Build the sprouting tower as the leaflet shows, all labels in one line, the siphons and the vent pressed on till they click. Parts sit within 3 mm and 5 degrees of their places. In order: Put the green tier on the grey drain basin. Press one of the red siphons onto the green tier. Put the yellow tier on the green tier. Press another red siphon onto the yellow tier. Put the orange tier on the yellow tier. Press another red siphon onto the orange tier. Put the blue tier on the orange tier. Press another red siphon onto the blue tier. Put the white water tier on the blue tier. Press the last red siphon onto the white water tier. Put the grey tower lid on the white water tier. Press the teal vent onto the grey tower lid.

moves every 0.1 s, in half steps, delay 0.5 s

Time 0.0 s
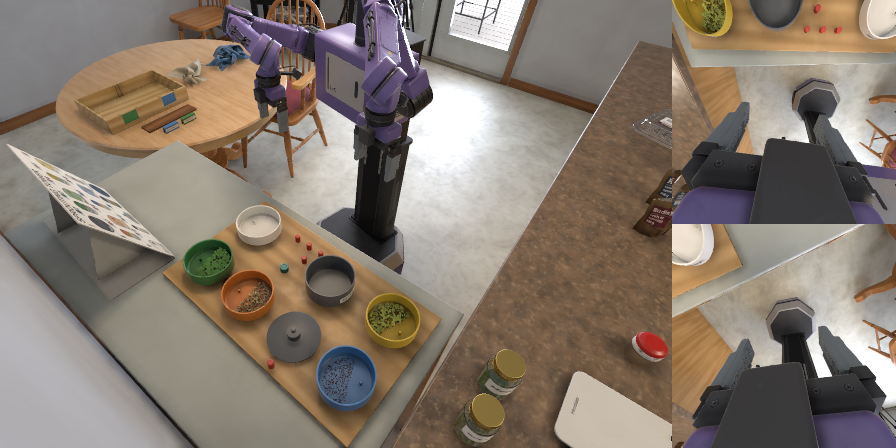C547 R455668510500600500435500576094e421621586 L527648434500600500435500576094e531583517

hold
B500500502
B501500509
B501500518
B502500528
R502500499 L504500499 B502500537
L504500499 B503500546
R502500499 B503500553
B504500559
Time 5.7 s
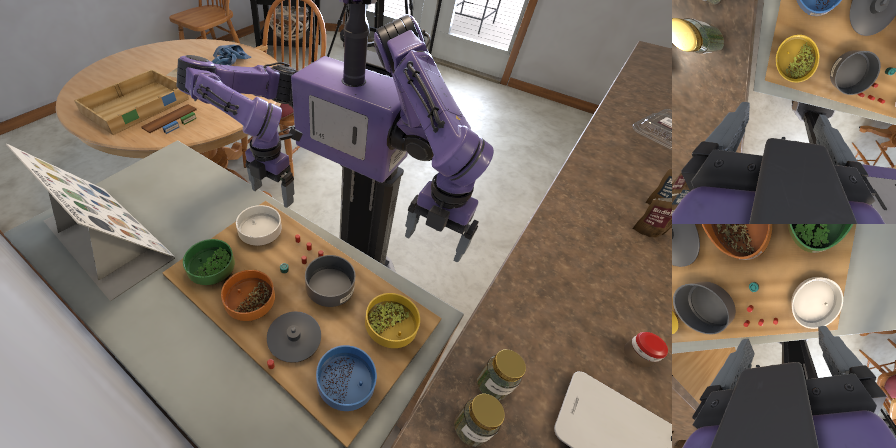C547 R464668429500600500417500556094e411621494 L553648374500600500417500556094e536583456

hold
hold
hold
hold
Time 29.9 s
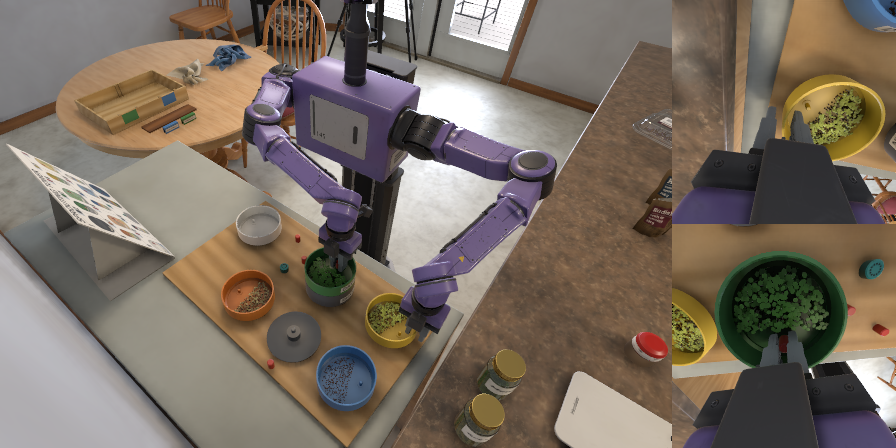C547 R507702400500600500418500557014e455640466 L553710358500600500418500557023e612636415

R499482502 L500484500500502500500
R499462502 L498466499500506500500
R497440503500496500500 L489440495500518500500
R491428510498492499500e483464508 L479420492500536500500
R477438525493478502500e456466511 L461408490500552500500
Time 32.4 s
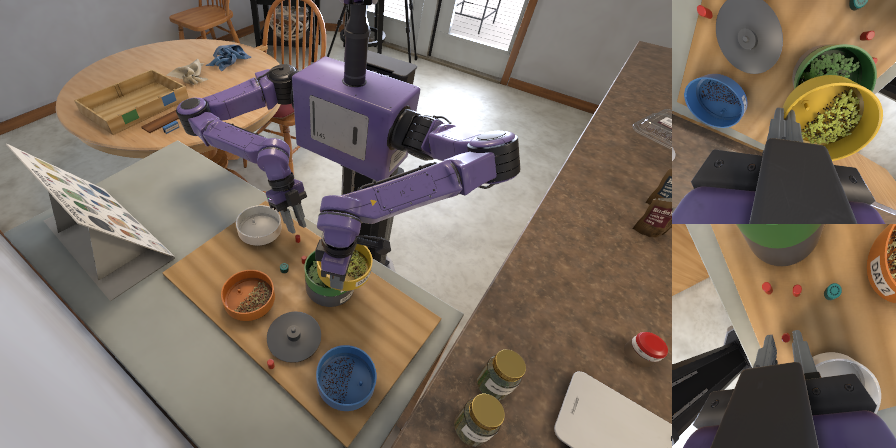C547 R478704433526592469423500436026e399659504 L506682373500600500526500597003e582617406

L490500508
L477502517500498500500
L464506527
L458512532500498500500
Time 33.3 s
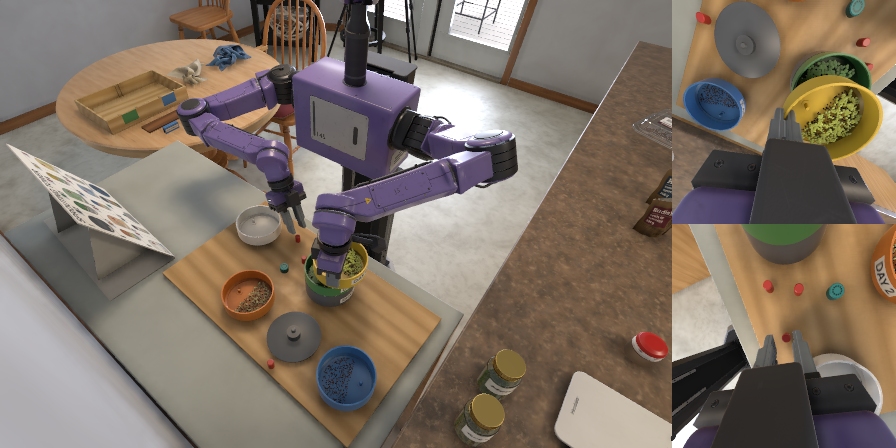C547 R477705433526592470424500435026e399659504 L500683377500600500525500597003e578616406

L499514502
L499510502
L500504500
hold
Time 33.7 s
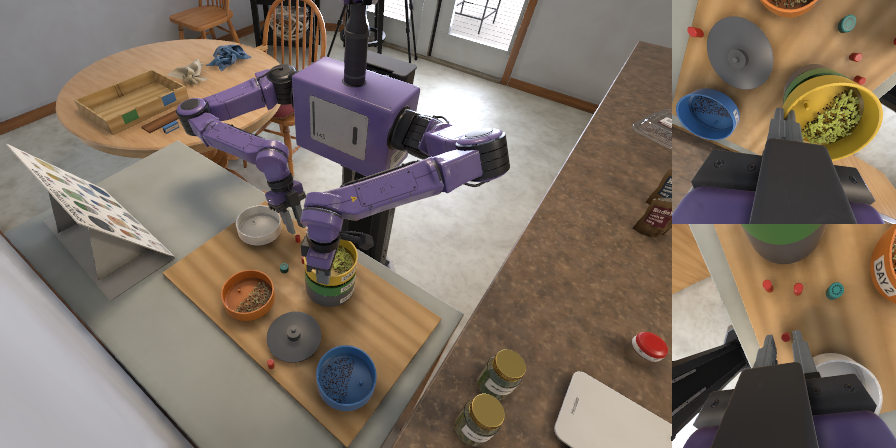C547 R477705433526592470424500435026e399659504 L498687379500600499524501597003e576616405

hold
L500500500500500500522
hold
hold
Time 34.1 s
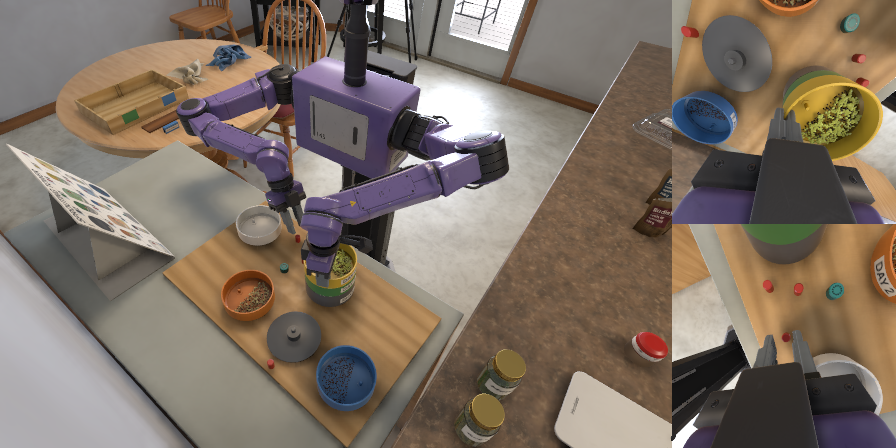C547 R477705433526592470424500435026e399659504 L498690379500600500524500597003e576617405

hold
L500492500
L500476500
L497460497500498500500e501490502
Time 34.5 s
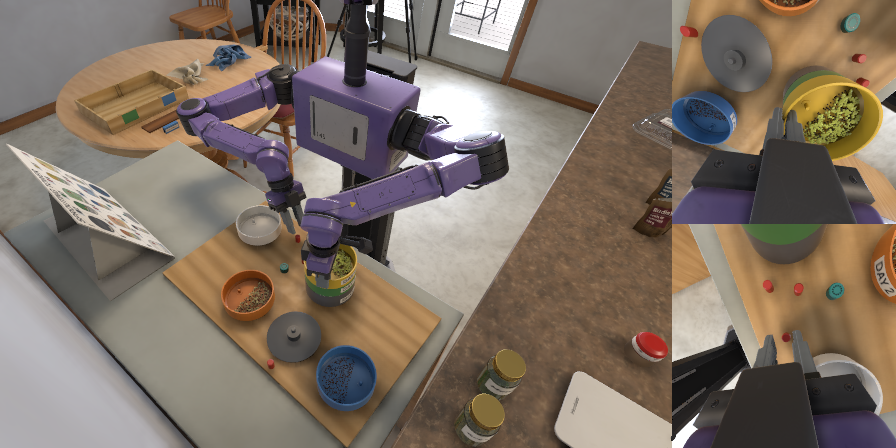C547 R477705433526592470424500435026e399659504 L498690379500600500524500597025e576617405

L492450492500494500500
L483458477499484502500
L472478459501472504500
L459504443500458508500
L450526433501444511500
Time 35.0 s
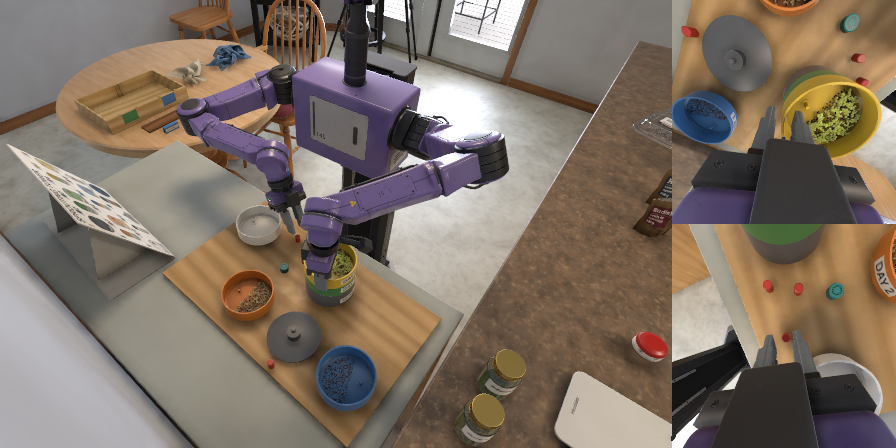C547 R478705433526592470424500435026e399659504 L497686379500600500524500597025e576615405

L446540425499436512500e438522485
L444548423497432512500e436530485
L446552423495430511500
L446556423492430512500
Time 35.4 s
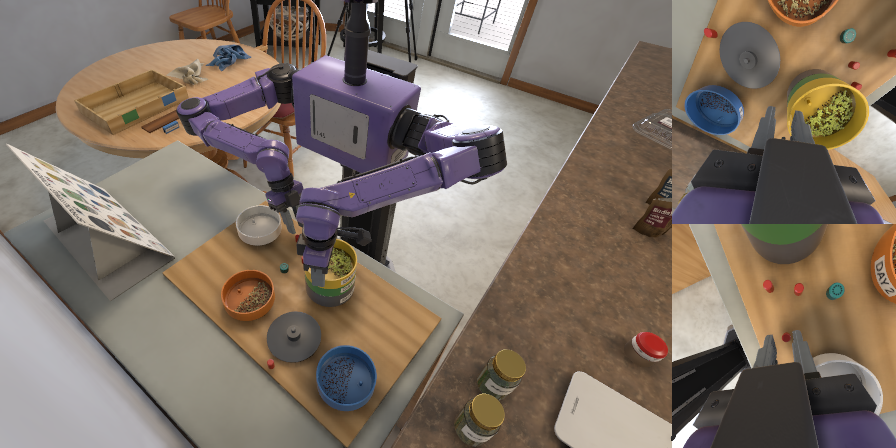C547 R478705434526592469424500435026e399659504 L494681374498600500512500599025e571614405

L448558426492432512500
L451558427491434512500
L456554434491438510500
L463548444492446508500
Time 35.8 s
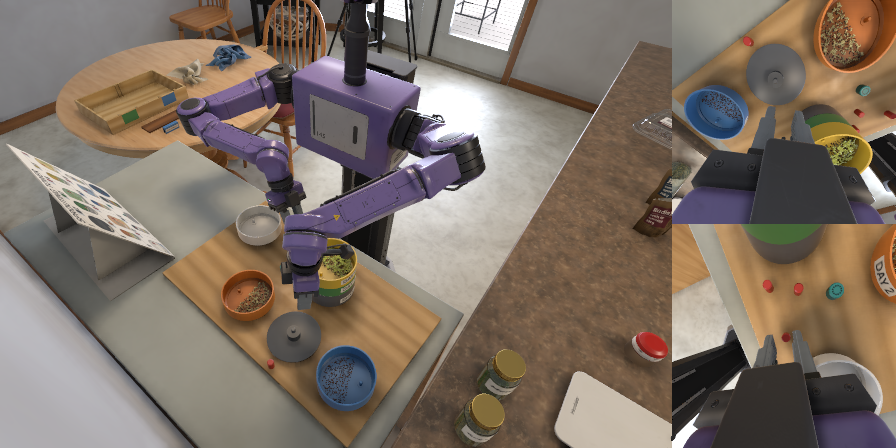C547 R478705433526592470424500435026e399659504 L483689359492600497468500595025e558618402

L472536457492460506500
L483524472493474502500
L490514483496484501500
L494508490498490501500
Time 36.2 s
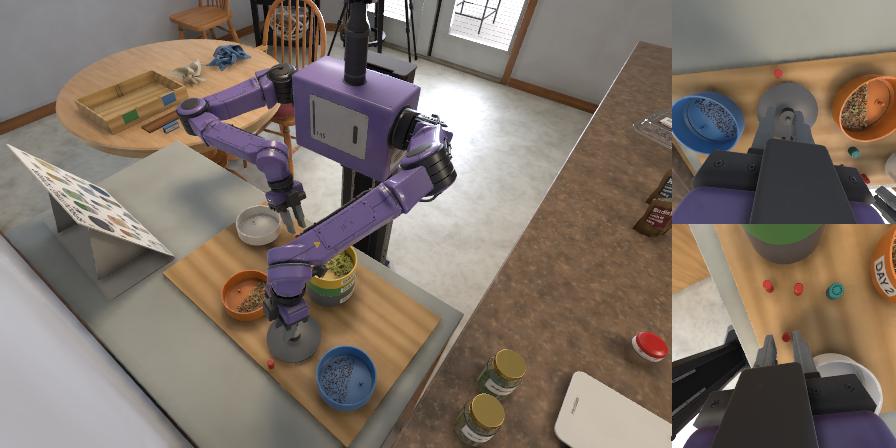C547 R477705433526592470424500435026e399659504 L475698348488599490436500577025e545626402

hold
hold
hold
hold
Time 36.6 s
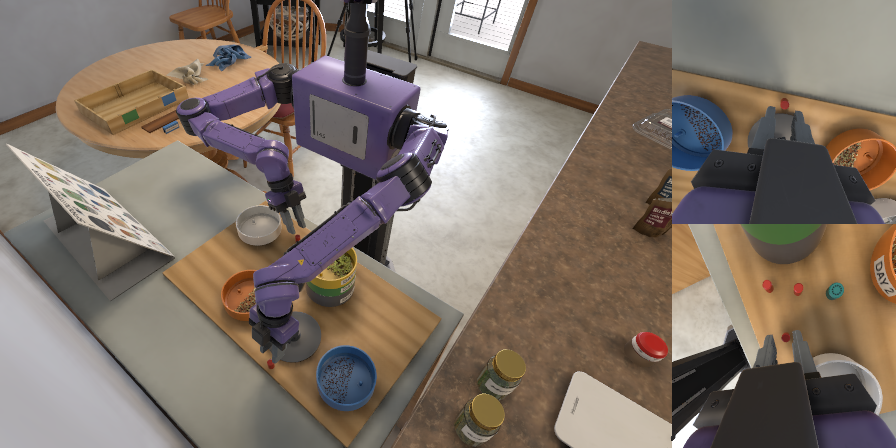C547 R477705433526592470424500435026e399659504 L470705341488598484420500560025e537631403

L499512502
L497526503
L497540503
L498544501
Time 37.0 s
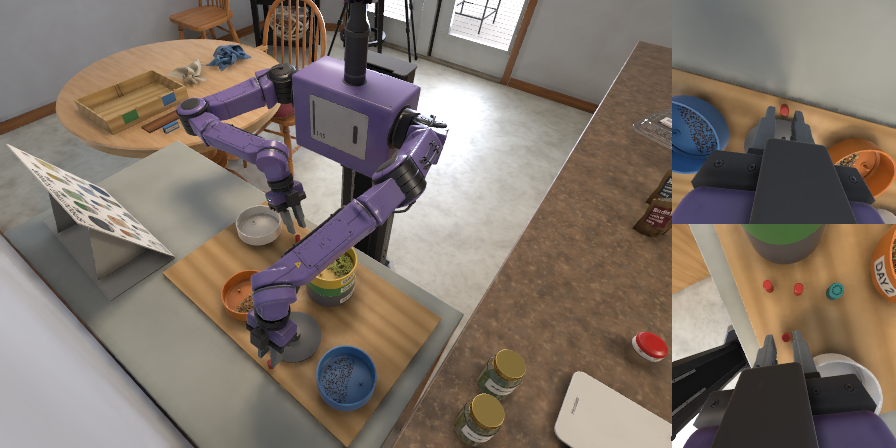C547 R478705433526592470424500435026e399659504 L469705340488598483418500557025e537632403

L499540502
L499530502
L500516500
hold
hold
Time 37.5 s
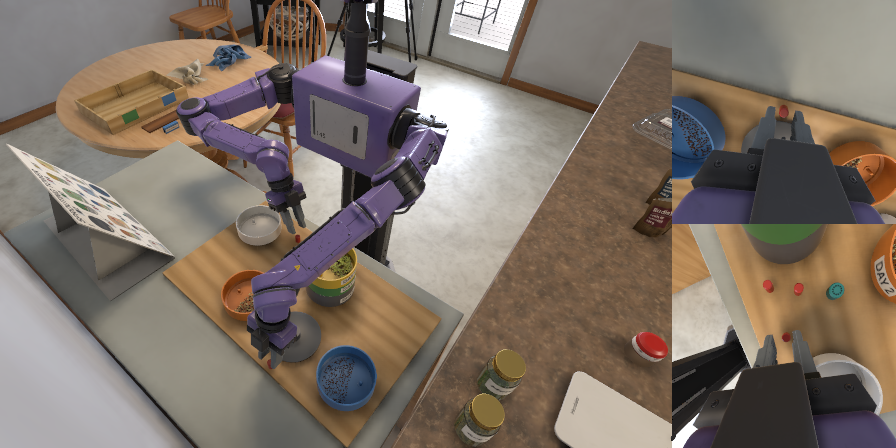C547 R477705433526592470424500435026e399659504 L469710340488598483418500557025e536635403

hold
L502500501500498500474
hold
hold
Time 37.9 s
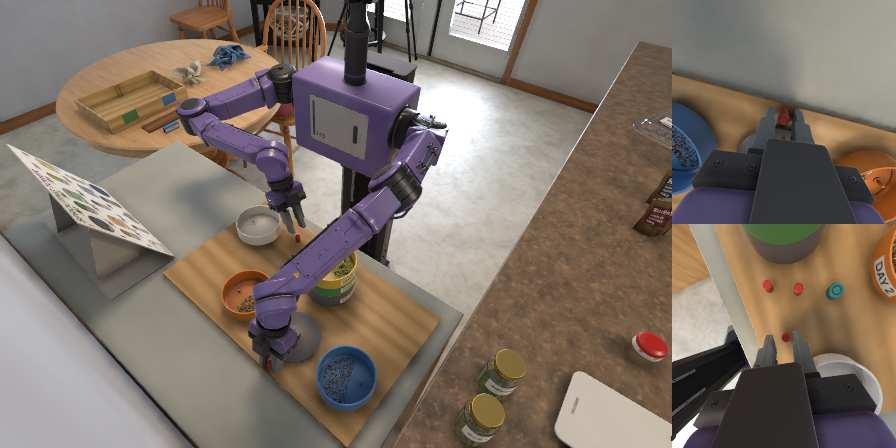C547 R477705433526592470424500435026e399659504 L469715340488598483418500557025e535637403

hold
L500496500
L499482502e508492500
L501462504e516480500
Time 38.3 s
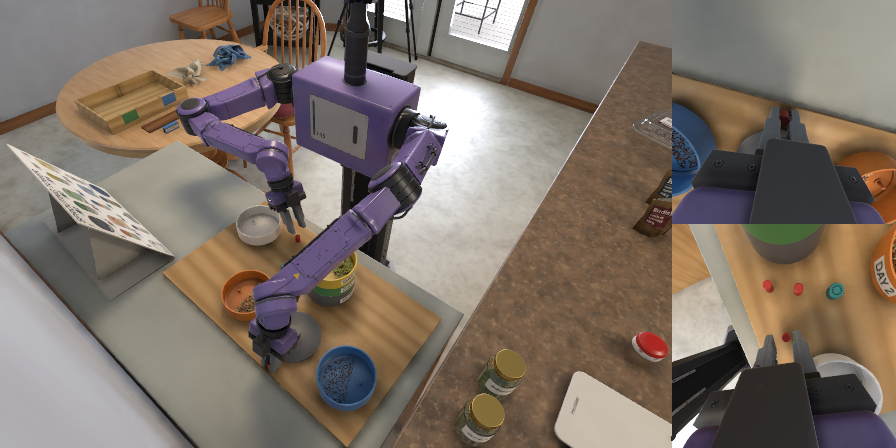C547 R477705433526592470424500435026e399659504 L469715340488598483417500556014e535636403

L508436517
L517414529
L530404552
L539404571
L547414585e582406524
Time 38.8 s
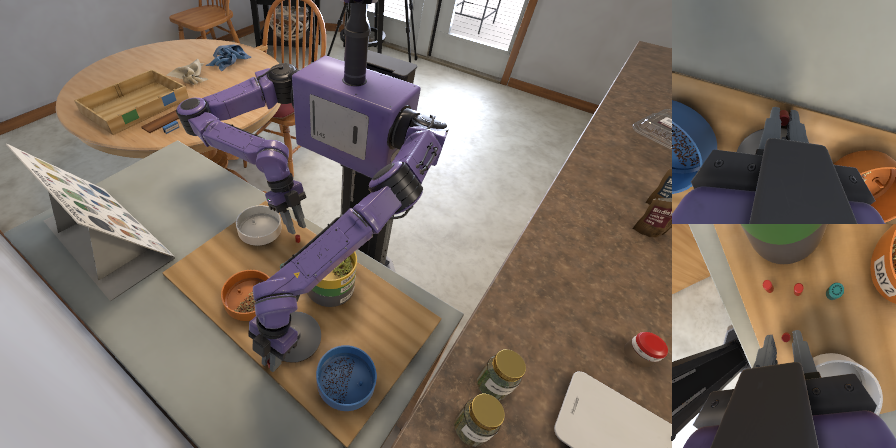C547 R477705433526592470424500435026e399659504 L469713340488598483417500556014e536635403

L552422593e587416530
L556434600e588426536
L559442603e584434541
L560452607e583442545
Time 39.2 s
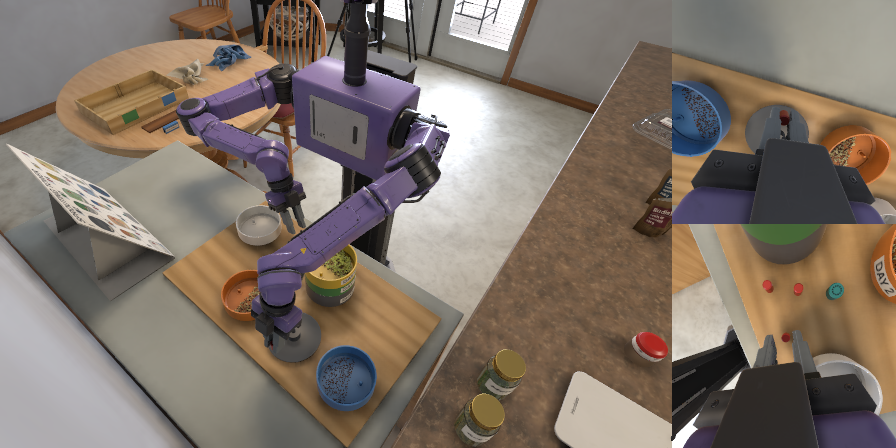C547 R477705433527591470424500435026e399659504 L474695350488598482417500556014e546620404

R500498500 L560462607e581452547
L556480600e570464542
L549496586e557476534
L532510558
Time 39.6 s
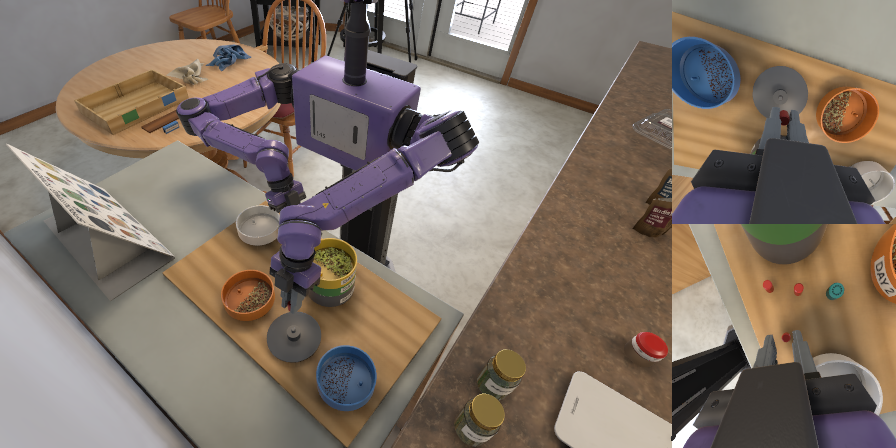C547 R478705433527592470424500435026e399659504 L483684365488598482417500556014e562605410

L518516532
L507516512
L503510505
L501506502
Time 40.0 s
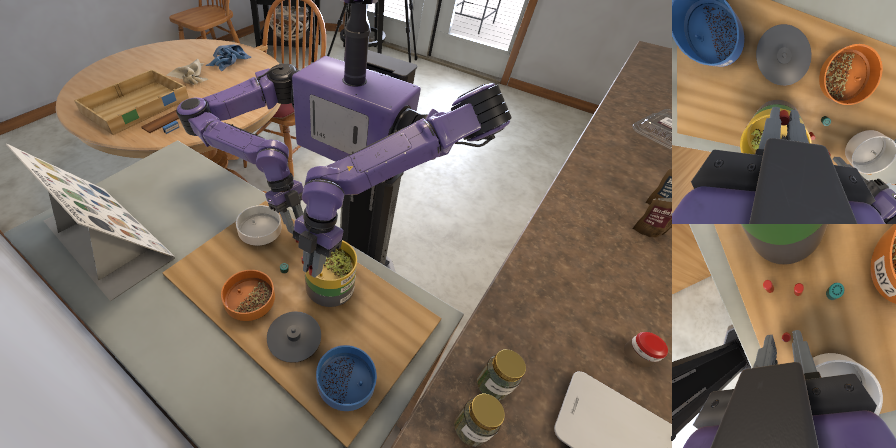C547 R478705434526591470424500435026e399659504 L494679383488598482417500556014e575598418

hold
hold
L500502500
hold
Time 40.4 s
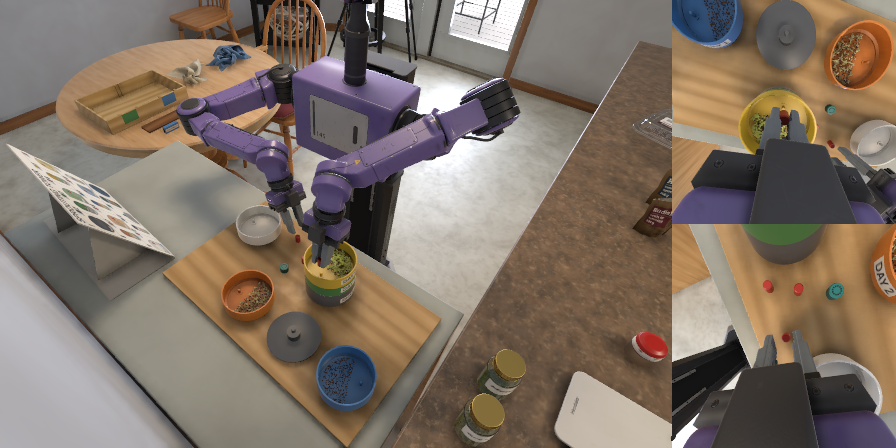C547 R477705433526592470424500435026e399659504 L496681387489598483417500556014e577597419

hold
hold
L500514500
L499530502
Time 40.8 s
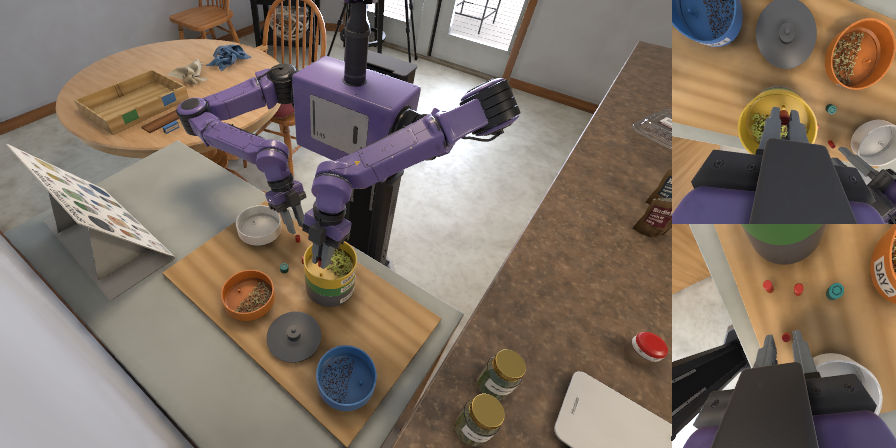C547 R478705433526592470424500435026e399659504 L496682387489598483417500556014e577597419

L499544502
L500546500
L500540500
L502528501e497510489
L501516502
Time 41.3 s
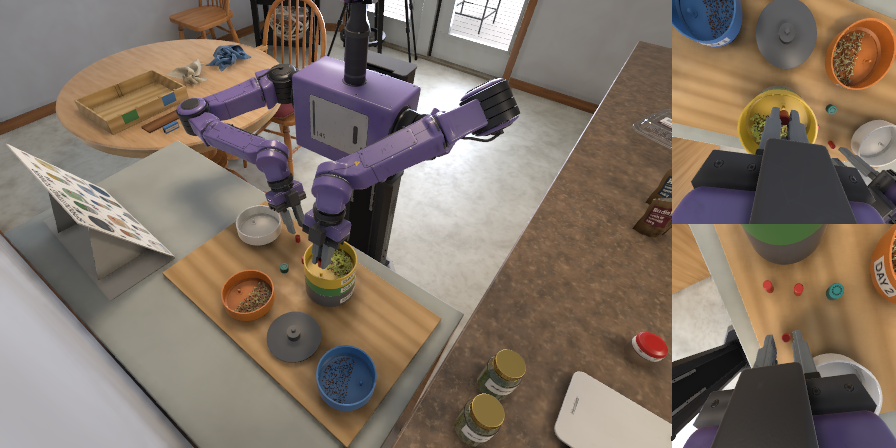C547 R478705433526592470424500435026e399659504 L496683387489598483417500556014e576598418

hold
L500502500
hold
hold
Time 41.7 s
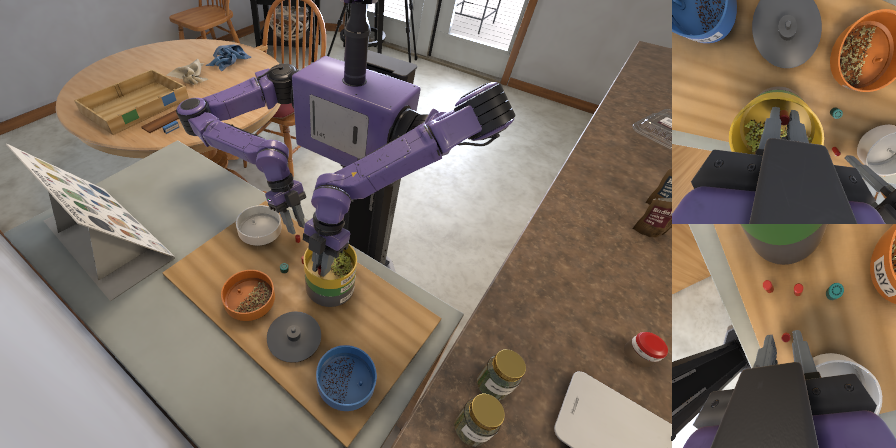C547 R478705433526592470424500435026e399659504 L496691387489598483417500556014e574599416

L500510500
L500520500
L500524500
hold
L500518500
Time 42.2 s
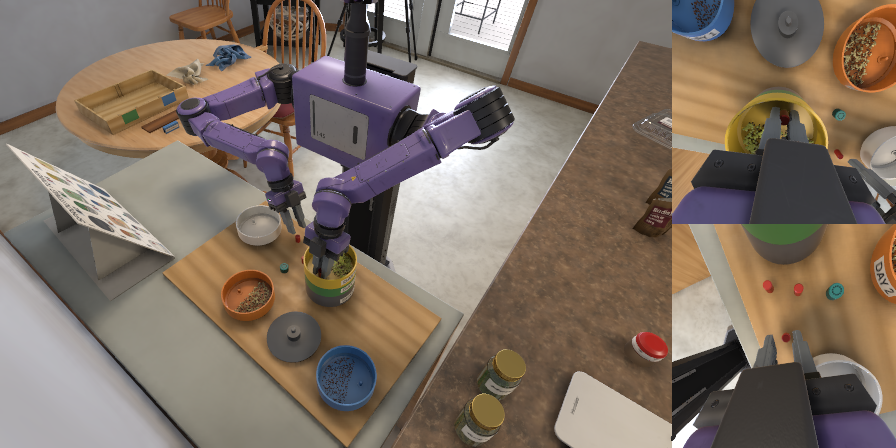C547 R478705433526592470424500435026e399659504 L496693387489598483417500556014e574600416

L500510500
L500508500
hold
hold
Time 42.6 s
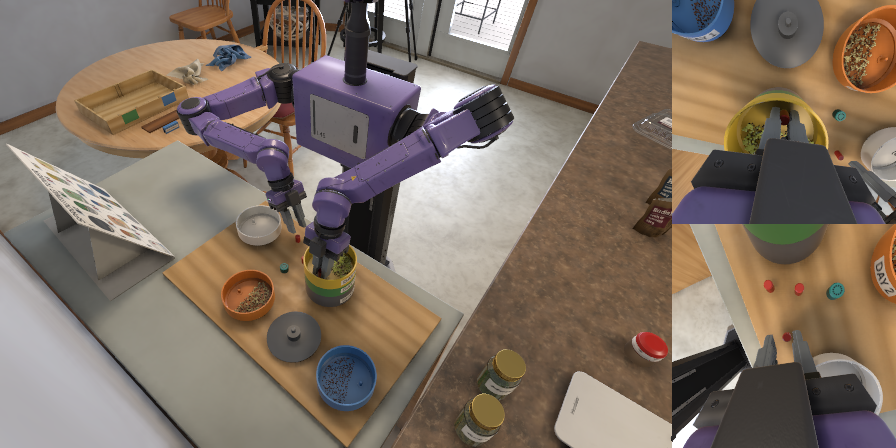C547 R478704434526591469424500435026e399659504 L496693387488598481417500556014e574600416

L500500500500500500500
hold
hold
hold
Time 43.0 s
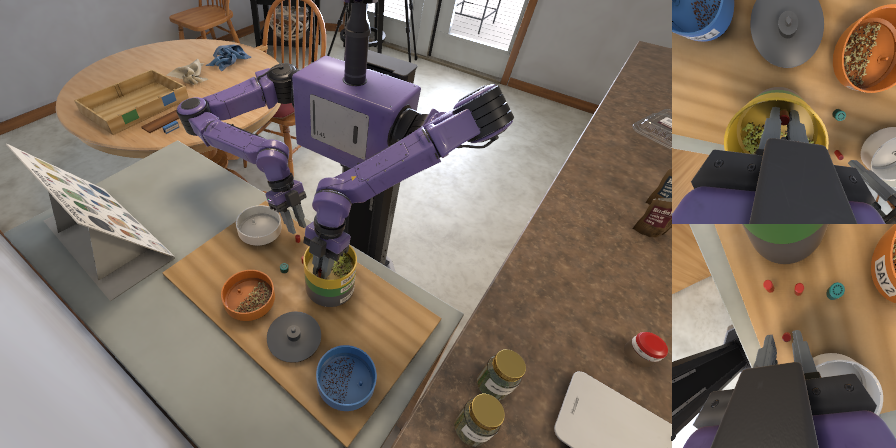C547 R478705434526592469424500435026e399659504 L496693387488598482417500556014e574599416

L500500500500500500512
hold
hold
hold
hold
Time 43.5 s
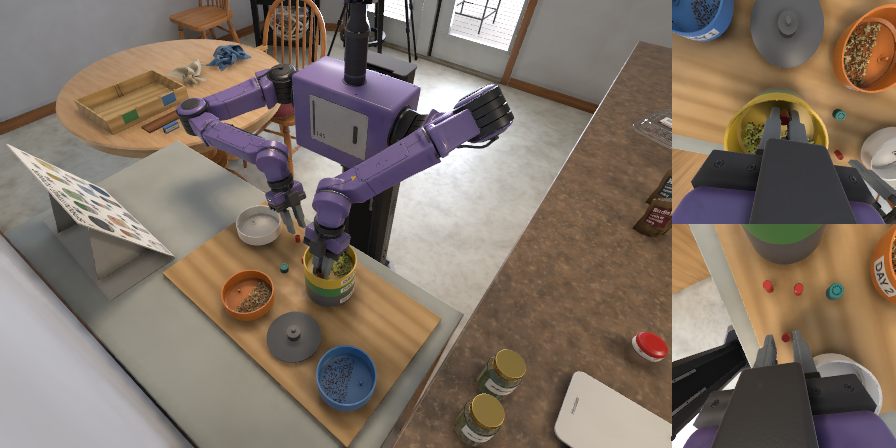C547 R477705433526592470424500435026e399659504 L496693387488598482417500556014e574599416

L500490500
L500476500
L496452499
L492436500
L471438500502498499500e487488509
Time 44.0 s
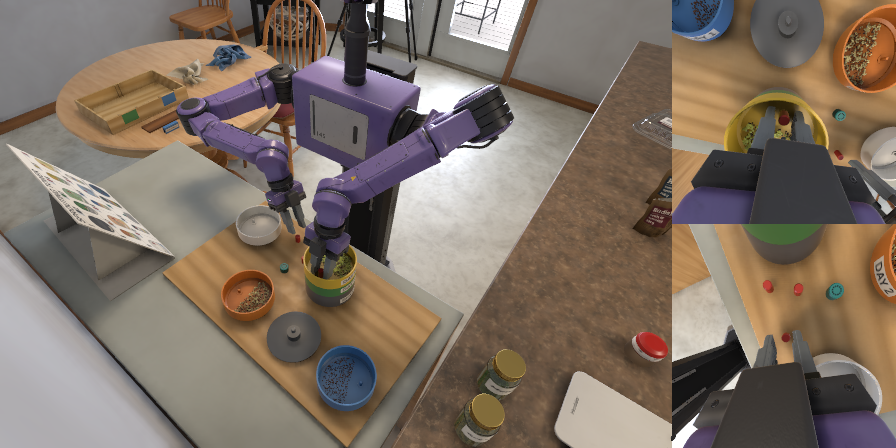C547 R477705433526592470424500435026e399659504 L496693387488598482417500556026e574599416

L444456499505496497500
L413482499507492496500
L388504499508488494500
L378520500510486494500
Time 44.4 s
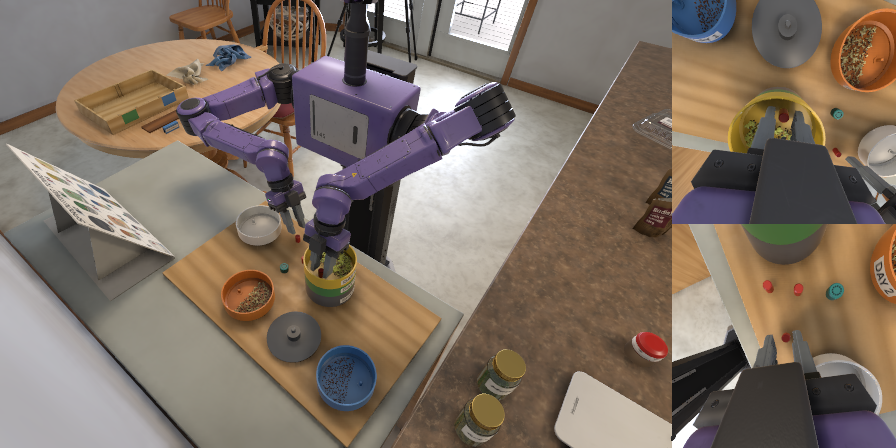C547 R478705433526592470424500435026e399659504 L496688387488598482417500556026e576597418

L373532501510484494500e367540487
L375540501511484497500
L378546500511484497500
L382550499509486498500
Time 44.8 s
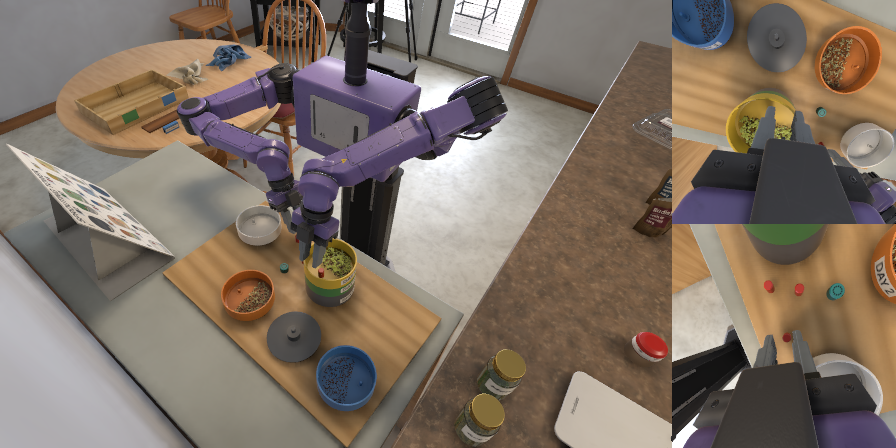C547 R478705433526592470424500435026e399659504 L485680387491598485415500553026e562596418

L384552502509486498500
L394552500509486498500
L411548501507488498500
L438540500504492499500
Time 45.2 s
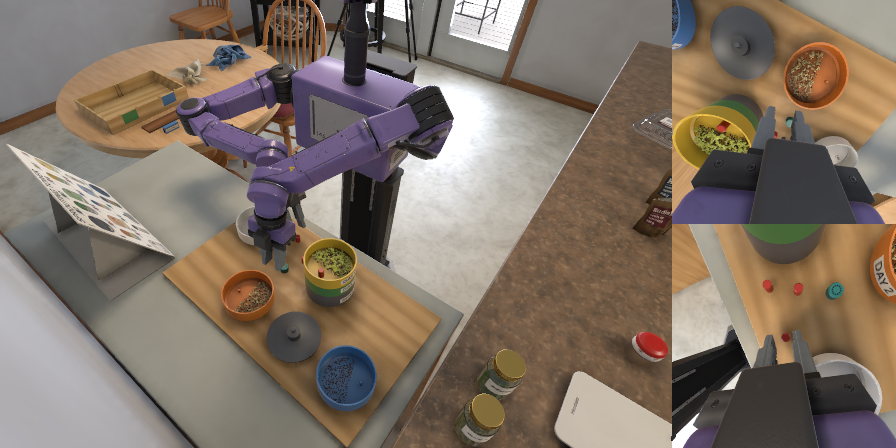C547 R477705433526592470424500435026e399659504 L463686388496600491411501545026e537605416

L463528500502494501500
L482518499
L492510498
L497506497
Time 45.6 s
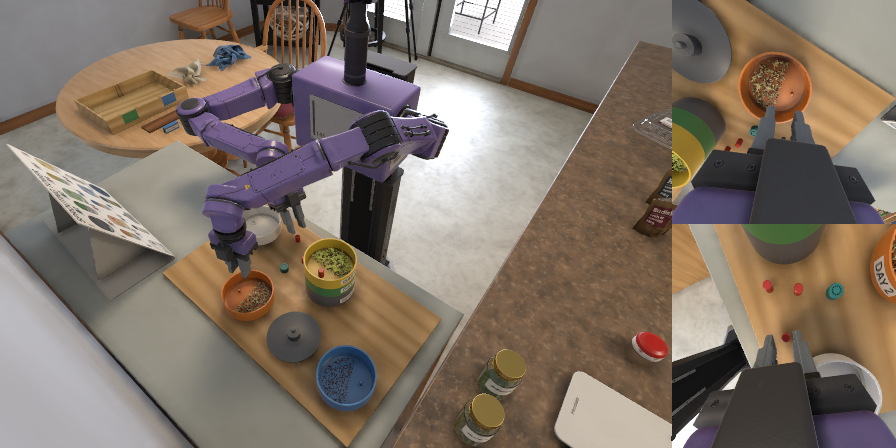C547 R477705433526592470424500435026e399659504 L442695388500600498407501537026e517623420

L499502498500500500500
hold
hold
hold
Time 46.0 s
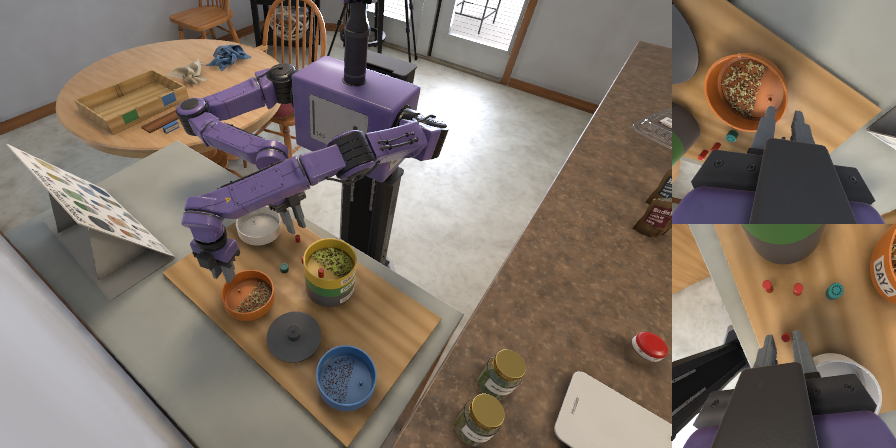C547 R477705433526592470424500435026e399659504 L435700389500600500406500534026e511631422

L499514502
L499528502
L499542502
L499544502
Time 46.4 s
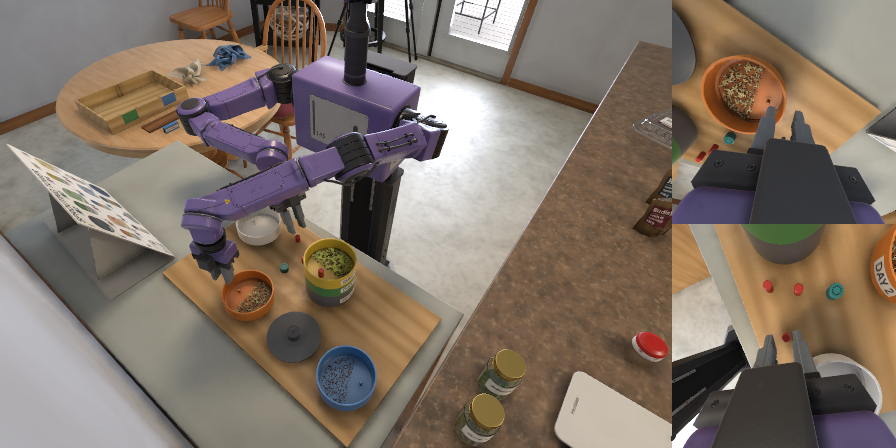C547 R477705433526592470424500435026e399659504 L435700388500600500406500534026e511631422

L500538500
L500530500
L500518500
hold
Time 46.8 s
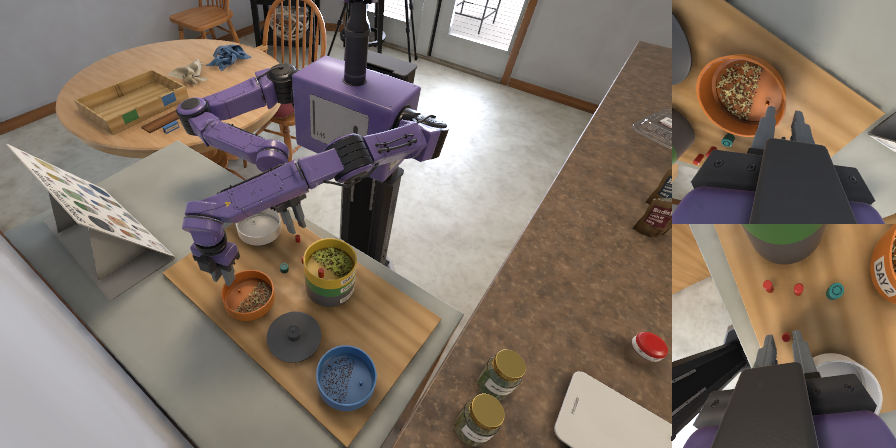C547 R478705433526592470424500435026e399659504 L435705389500600500406500534026e510633422

hold
hold
hold
L500500500500500500474
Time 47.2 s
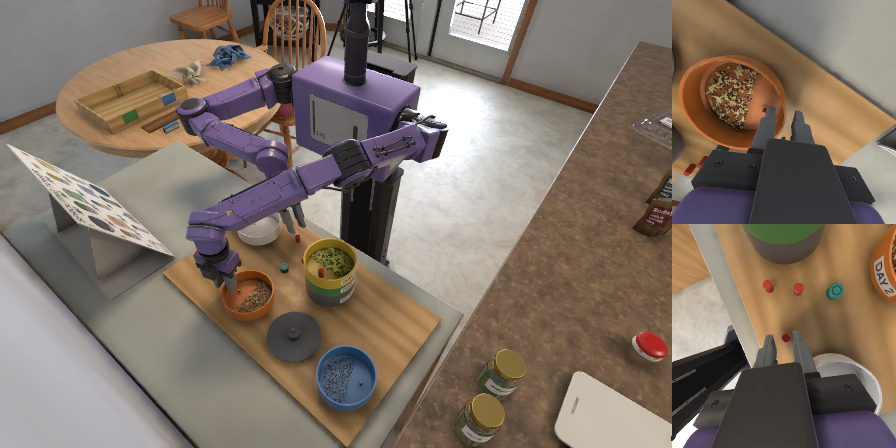C547 R477705433526592470424500435026e399659504 L435710389500600500406500534026e510636422

hold
L500500500
hold
L500490500
L502476501
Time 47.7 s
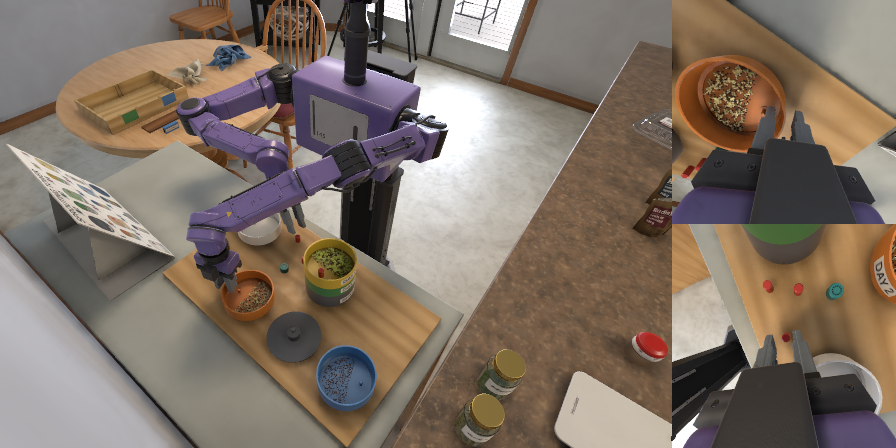C547 R477705433526592470424500435026e399659504 L435711389500600500406500534021e510636422

L505452505500510500500e519470493
L512430516500528500500e528448489
L524416525500546500500
L537412533500560500500
L550416536501568498500
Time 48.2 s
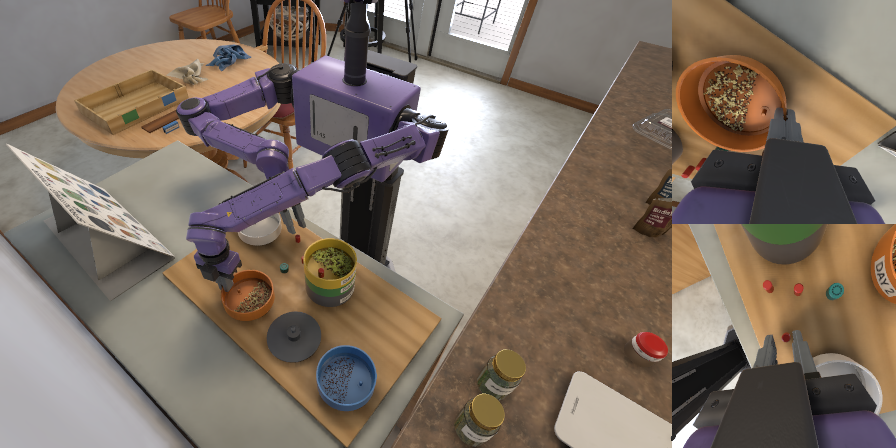C547 R477705433526592470424500435026e399659504 L435710389500600500406500534004e510635422

L564420538501572498500
L577426537501572498500
L590432537502574499500e600442475
L600442535501574496500e609456473
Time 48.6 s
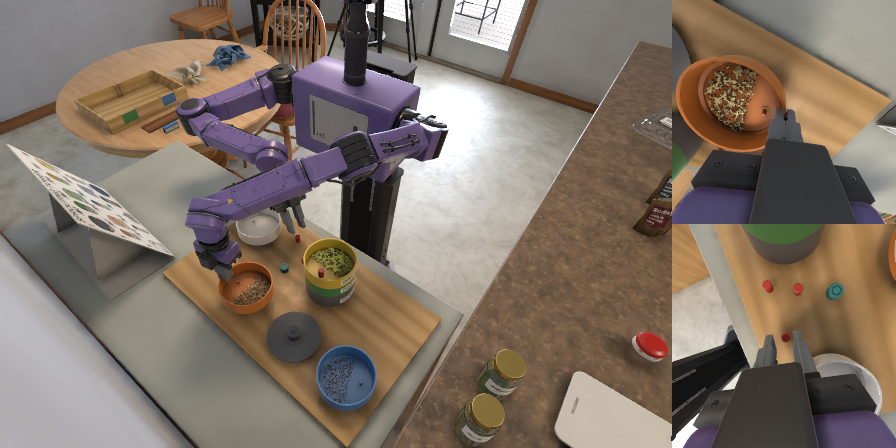C547 R477705433527591470424500435026e399659504 L437698391499600499414500551004e517623420

L610452532501574496500
L617462528501572498500
L620470524501572498500
L623480521501572498500e626506480
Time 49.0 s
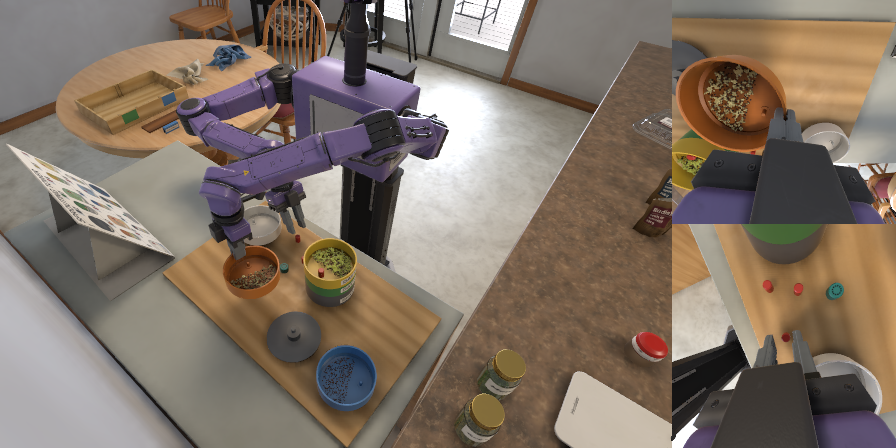C547 R477705433527591470424500435026e399659504 L451682399499600499449500586004e532609416

L622488516501572496500e623522482
L613494512501566496500
L597500508501556496500
L576502504501542498500
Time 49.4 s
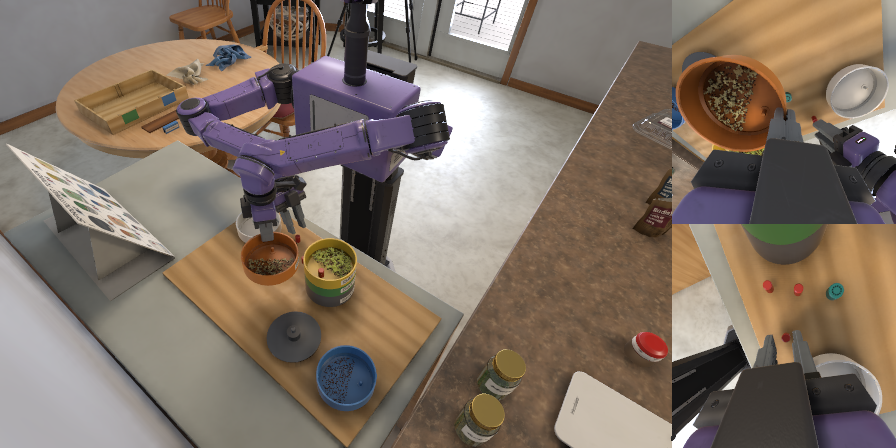C547 R477705433527591470424500435026e399659504 L471675404498600499492500600004e555605411

L549502503501528498500
L529502502501518498500
L515502500
L508502500
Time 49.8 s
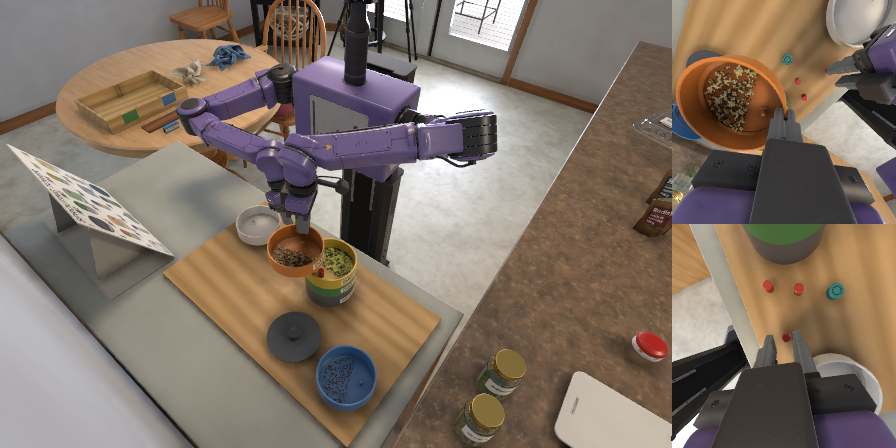C547 R478705433526591470424500435026e399659504 L490673406499600500529500596004e576609409

L504500499498502499500
hold
hold
hold
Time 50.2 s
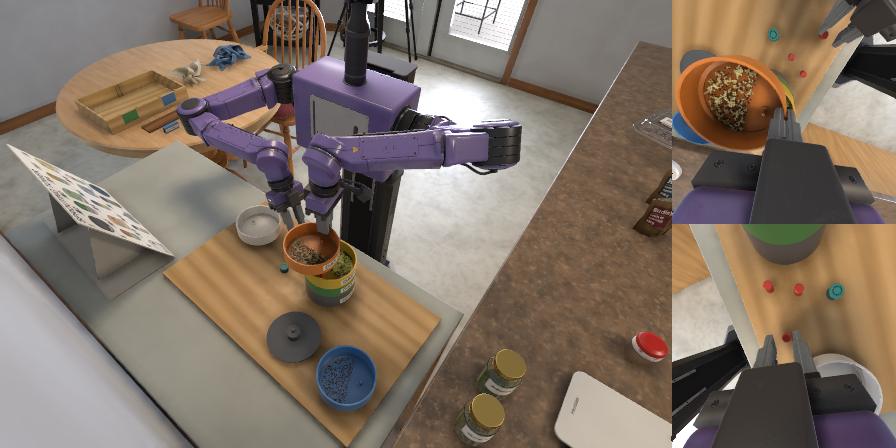C547 R478705433526592470424500435026e399659504 L498673406500600500545500589004e582612409

R498514499 L514500504
R498526499 L527502507
R498540501 L543508510500498500500
R499542502 L551514512
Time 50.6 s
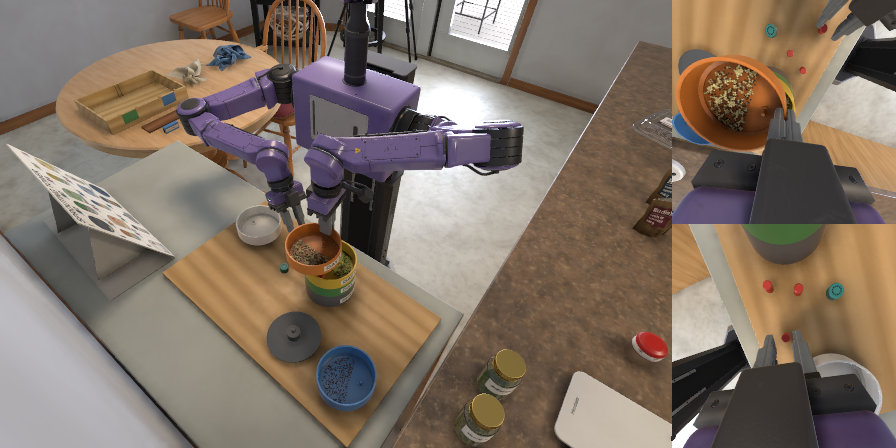C547 R478705433526592470424500435026e399659504 L499674406500600500547500588004e583612409

R499540502e502528507 L541520509
R500530500 L523522506
R500518500 L508522502
R500508500 L502520501e504516493
